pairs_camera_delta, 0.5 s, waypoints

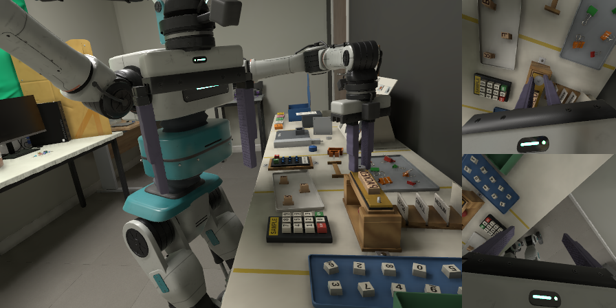R -32 24 414, 12 95 28, -88 23 -42, 128. L 321 28 709, 12 95 29, 96 -18 21, 24. Base. Camera 378, -12 -95 -29

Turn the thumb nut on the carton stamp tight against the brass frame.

R: position x=+0 y=+0 z=+0 | L: position x=+0 y=+1 z=+0 rotation rx=-0.6 ry=-5.4 rz=-1.6 grip=+15 | base forward=+0 left=+0 turn_left=+0.0
